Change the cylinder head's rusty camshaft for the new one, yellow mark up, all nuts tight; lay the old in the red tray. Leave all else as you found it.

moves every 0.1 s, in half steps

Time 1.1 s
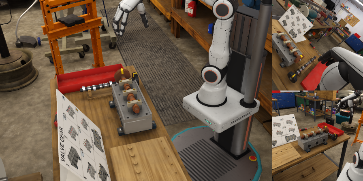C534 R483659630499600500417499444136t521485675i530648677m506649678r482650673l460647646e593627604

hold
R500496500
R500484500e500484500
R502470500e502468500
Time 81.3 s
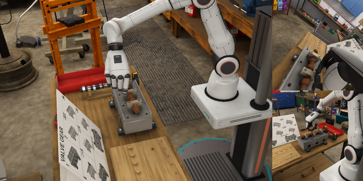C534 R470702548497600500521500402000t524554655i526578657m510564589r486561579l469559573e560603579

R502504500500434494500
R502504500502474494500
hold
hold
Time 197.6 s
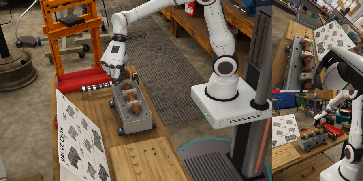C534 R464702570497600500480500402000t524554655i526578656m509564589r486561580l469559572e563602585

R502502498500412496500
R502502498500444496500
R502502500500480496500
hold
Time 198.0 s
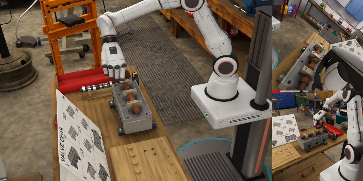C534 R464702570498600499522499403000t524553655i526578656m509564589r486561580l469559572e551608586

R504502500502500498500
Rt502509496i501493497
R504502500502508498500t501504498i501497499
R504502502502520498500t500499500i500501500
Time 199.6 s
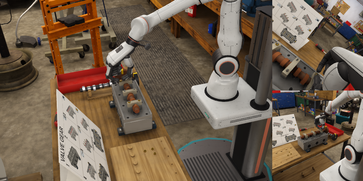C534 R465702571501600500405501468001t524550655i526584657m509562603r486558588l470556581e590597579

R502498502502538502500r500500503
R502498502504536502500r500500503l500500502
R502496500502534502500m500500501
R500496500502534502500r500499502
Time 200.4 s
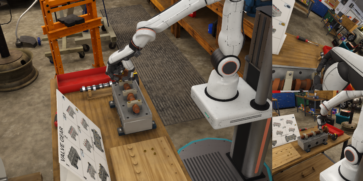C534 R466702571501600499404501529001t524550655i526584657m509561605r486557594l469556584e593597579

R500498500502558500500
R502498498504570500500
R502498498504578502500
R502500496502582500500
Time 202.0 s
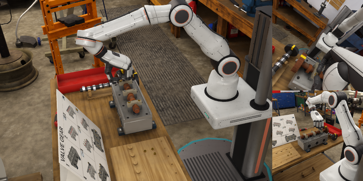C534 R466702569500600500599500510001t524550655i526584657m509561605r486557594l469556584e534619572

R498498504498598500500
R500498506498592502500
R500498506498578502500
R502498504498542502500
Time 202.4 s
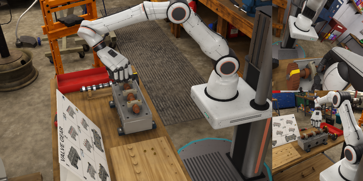C534 R465702569501600500584500446001t524550655i526584657m509561605r486557594l469556584e535618580

hold
R502496502498500504500
R502498502
hold
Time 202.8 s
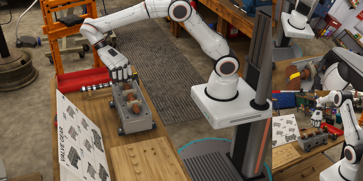C534 R465702569499600499581500441001t524550655i526584657m509561605r486557594l469556584e536617581

Rt500504500i500496500
R502498500500498500500t500505500i500495500
R502498500500494500500
R502498500500486500500t500499500i500495500
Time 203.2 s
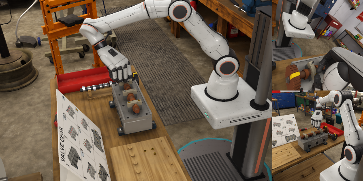C534 R465702569499600499582500443000t524553655i526580657m509561605r486557594l469556584e536617581

R502500500500476500500i500495500
R502500500500464500500t500499500i500499500
R502498502502450500500t501504499i501497498m500500499r500500499l501500499
R502500502502430500500t501504498m500500497r500500497l501500497
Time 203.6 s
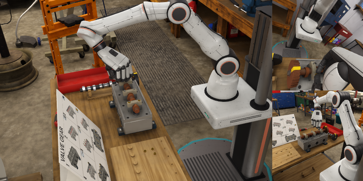C534 R465702569499600498594500467000t524552655i526578657m509561605r486557593l470556584e534619578

R504500500502412500500t501504499i501496498m500500496r500500496l501501496
R504500500502402500500m500500496r500501496
R504500500504398498500t500504498m500500496l500501498
R502500502504398498500i500495498r500501497l500500498
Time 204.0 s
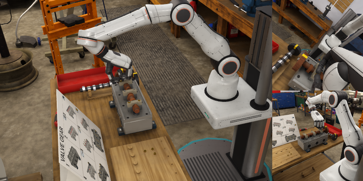C534 R466702569499600498593502536000t525553655i526578657m509562600r486558589l470557580e537617570

R502502502504396500500t500505498m500501497l500500498
R502502502502398500500t501505498i501494497m500501497r499501497l500500498
R502500502502398500500
R502500502502400500500t501506497i501493497m500500497r499501497l500501498
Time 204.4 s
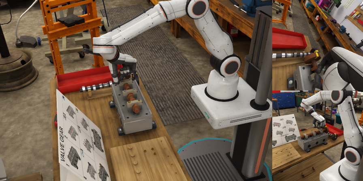C534 R467702570501600498540501592000t524554654i526578656m509563596r486558586l469557578e552608567

R502500502502402502500
R502500502502406502500t501508496i501492496m500500497r500501497l501501497
R502500500500410502500
R500500502500412502500t502509496i502491496m500501497r500501497
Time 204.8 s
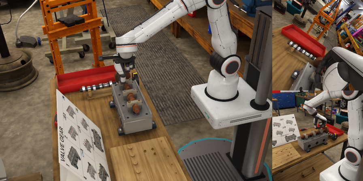C534 R467702571501600499470501596000t524554654i526579656m510563593r486559583l469558575e572600572

R500500502500414502500i502490495r500501498l500501498
R498498502500416502500t502510495i502489495m500501497r500502498
R498498502500420502500
R498498500500428502500
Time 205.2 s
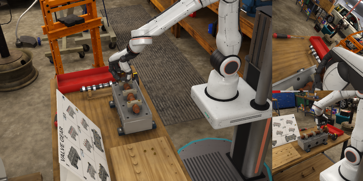C534 R466702572502600500419501559000t524553655i526578657m510564590r486561581l469559573e587597577

R500500500498436502500
R500500500498446502500i502490495m500500499r499500498l500500499
R500500500498454502500
R500500500498460502500
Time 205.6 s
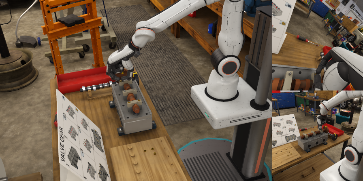C534 R466702572501600501402501519000t524554655i526578657m510564589r485561580l468559572e593597579

R500500500498464502500
R502500500498466502500
R502500498500466502500
R500500498500466502500
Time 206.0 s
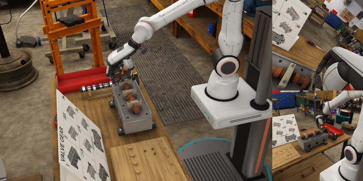C534 R465702572500600501400500495000t524554655i526578657m510564589r485561579l468559572e593597579

R500500498498466500500
R500500498498464500500
R500500498500460500500
R500500498500456500500
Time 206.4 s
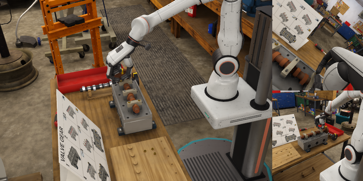C534 R465702571500600501405500469000t524553655i526578657m510564589r485561579l468559572e589597579

R500500500498450500500
R500500500498444500500
R502500498500436500500
R502502498500426498500
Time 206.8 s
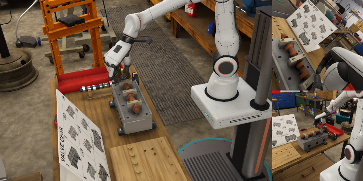C534 R465702571498600501430500429000t524553655i526578657m510564589r485561579l468559572e579598581

R502502500498420498500
R502502500498414498500
R502502498500412498500
R502502498500410498500
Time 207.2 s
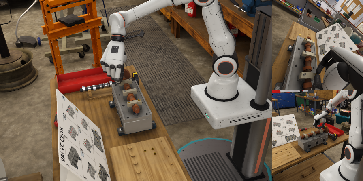C534 R464701570498600500487500401000t524553655i526578657m510564589r485561579l468559572e561603585

R502502498500422496500
R502502500502460496500
R502502500502490496500
Ri501492496
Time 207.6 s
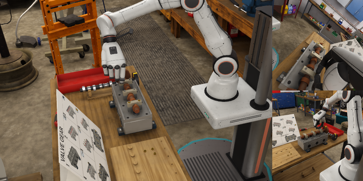C534 R465701570498600499522500402000t524553655i526578657m510564589r485561579l468559572e550608586

Rr500501500
R502498500500500502500i502491495
Rt503511494
hold
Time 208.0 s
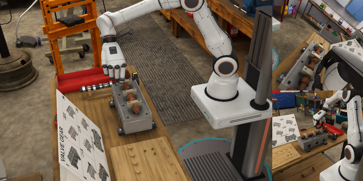C534 R464701570498600499522499402000t524553655i526578657m510564589r485561579l468559572e550608586

hold
R502500502502508498500t501508496i501494497
R502502502502522498500t500502499i500498499
R504502504500552500500t500499500i500501500
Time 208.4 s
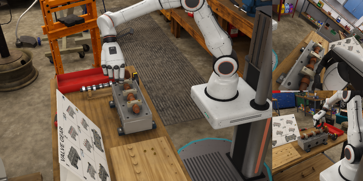C534 R464702570500600500515500401000t524553655i527578656m510564589r485561579l468559572e552607586

R504502504500580502500t500498500i500502500
R504500506500592502500t501497500i500503500
R504498504500592504500t500497500i499503500
R504496504502586504500t500497500i499503500
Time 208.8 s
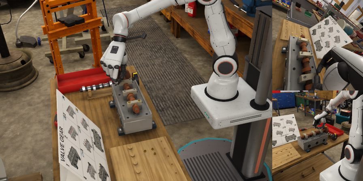C534 R465702571501600500453500412001t525550655i526581656m510564589r485561579l468559572e569600584

R504496502502580504500t500499500i500503500m500500501r500500501l500500501
R502496500502570506500i500502500m500499507r500500504l500499502
R502496502502560504500m500497510r500497508l501497507
R504496502502554504500m499497511r500498505l501498505
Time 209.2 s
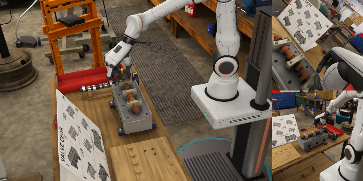C534 R465702571501600500414501449002t524549655i526583656m510562595r486560583l468558575e584597580

R504496502502548504500m499500508r500497508l502498507
R502496500502542502500m500500503r500498506l501499506
R502498500502540502500m500500503r500499506
R502498500502536502500m500500503
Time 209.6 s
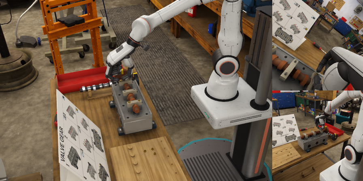C534 R465702571501600500402501481002t524549655i526584656m509561602r486557592l469556583e591597579

R502498500502534502500r500500502l501500501
R502498500502534502500l501500501
R502498500502534500500m500501501
R500498502502536500500
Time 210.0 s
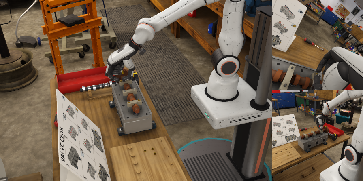C534 R466702571500600499400500507002t524549655i526584656m509561605r486557594l470555585e593597579

R500498502502538500500
R500498500502542500500
R502498500502548500500
R502498500502560500500
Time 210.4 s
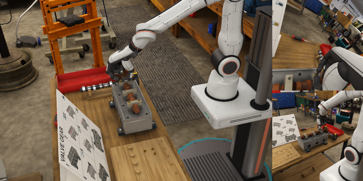C534 R466702571500600499408501539002t524549655i526584656m509562605r486557594l470555585e592597579

R502498500502570500500
R502498498504578500500
R504500496504584498500
R502502496502586498500
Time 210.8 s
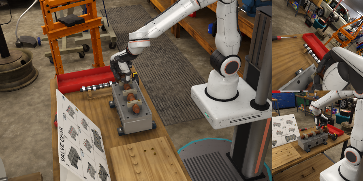C534 R467702571499600499445500583002t524549655i526584656m509562605r486557594l470556585e581598575

R500502498502588498500
R500502498500594496500
R500502498500596496500
R500502498500598496500
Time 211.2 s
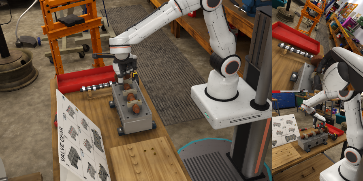C534 R467702570499600499511501599002t524549655i526584656m509562605r486557594l470556585e561603568

R500500498500602498500
R500500500500604498500
R500500500498608498500
R498502500498608498500
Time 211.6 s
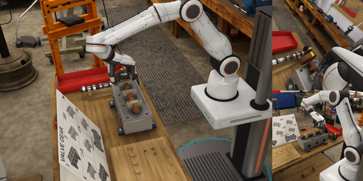C534 R466702569499600500578501562002t524549655i526584656m509562605r486557594l470556585e542614567

R498500502498606498500
R498500502496602498500
R500498502496598500500
R500498504498596500500
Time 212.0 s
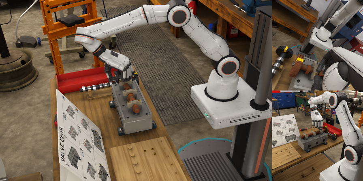C534 R466702569500600500599500489002t524549655i526584656m509562605r486557594l470556585e533620575

R500498504498592502500
R500498504496574502500
R502496502496538502500
hold
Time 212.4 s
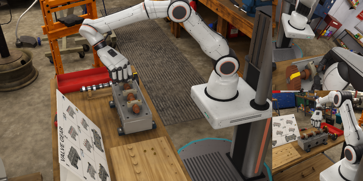C534 R465702570500600500581500441002t524549655i526584656m509562605r486557594l470556585e536618581

hold
hold
R502498500498496502500t500505500i500495500
R502498500498494500500
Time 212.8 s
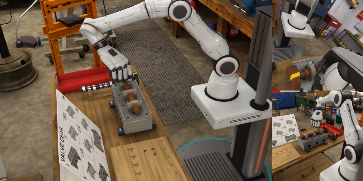C534 R465702570499600499581500442001t525550655i526583657m509562605r486557594l470556585e536617581

R502498500500488500500i500495500
R502500500500480500500t500499500i501495500
R502498500500468500500i500499500
R502498500502456500500t500503498i500497498m500500499r500500498l500500499
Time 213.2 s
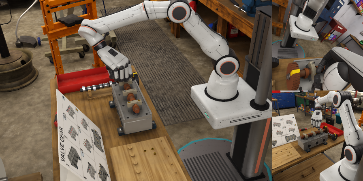C534 R465702569499600498589500455000t524552655i526578657m509562605r486557594l470556585e535618580

R502500500502436500500t500503498m500500496r500500496l500500497
R504500500502416500500t501504499i501496498r500500496l501500496
R504500500502404500500m500500496r500501496l501501497
R504500500502400498500m500500497r500501497l501501497
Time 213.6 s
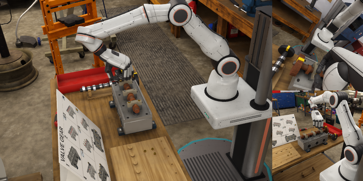C534 R466702569499600498599502513000t525553654i526578656m509562601r486557590l470556581e535618573

R504500502504398498500t500504498i500495498m500500496r500501497
R502502502504398500500t500505498i501495498m500500496r500501497l500501498
R502502502502398500500i501494498r500501497l500501498
R502502502502398500500t501506497i501493497m500500497r500501497l500501498
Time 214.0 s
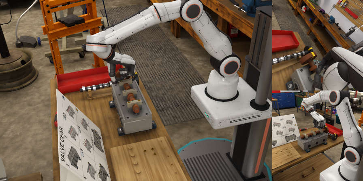C534 R467702570500600498562502579000t524554654i526579656m509562597r486559586l470557578e546611567

R502502502502400500500l500500498
R502502502502400500500t501507497i501492497m500501497r500501498l500500498
R502500502502406502500
R502500502500408502500t501508496i501491496m500501497r499501498l501501498
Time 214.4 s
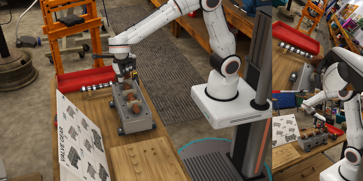C534 R467702571501600499492501600000t524554654i526578657m509563594r486559584l469558576e565602570

R500500502500412500500
R500500502500414502500t502510495i502490495m500500498r499501497l500501498
R500500502500416502500m500500498l500501498
R498500502500420502500
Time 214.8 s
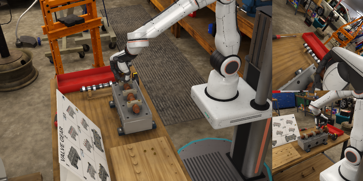C534 R466702571502600500432501574000t524553654i526578656m509563591r485560581l469559574e583597576

R498500500500426502500
R498500500498434502500m500501499r500501499
R500500500498442502500
R500500500498452502500
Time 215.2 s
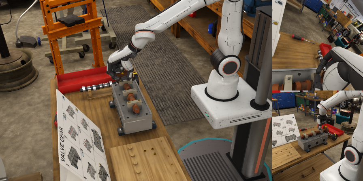C534 R466702572502600501405501530000t524553654i526578656m509564590r485561580l469559573e592597579

R500500500498460502500
R500500500498462502500
R500500498500464502500
R500500498500466502500
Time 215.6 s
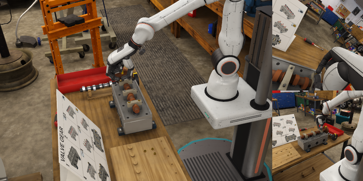C534 R465701572500600501400500500000t524553654i526578657m509564589r485561580l469559573e593597579

R500500498498466500500
R500500498498466500500
R500500498500464500500
R500500498500460500500
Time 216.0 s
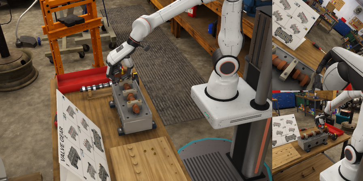C534 R465701571500600501404500474000t524553654i526578657m509564589r485561580l469559573e590597579

R500500498498456500500
R500500498498450500500
R500500498498444500500
R502500498498440500500
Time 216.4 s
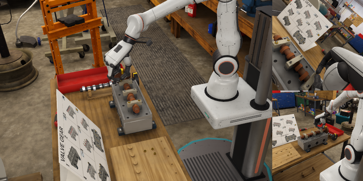C534 R465701571499600501420500440000t524553655i526578657m509564589r485561580l469559573e582597580

R502502498500430500500
R502502498500420498500
R502502498500414498500
R502502498500412498500
